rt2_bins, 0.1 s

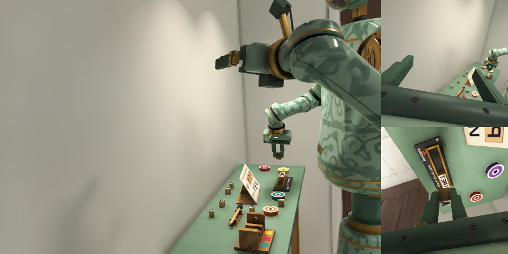R 236 -391 153, -5 -36 -93, 95 -29 6, 21. L 362 366 549, 48 -88 -7, -87 -45 -20, 110. Base. Camera 371 1058 553, 17 -97 -17, -98 -15 -9

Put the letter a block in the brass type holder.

0 127 127 109 128 130 132 255 128 128 128 128 128 128 0 128 128 128
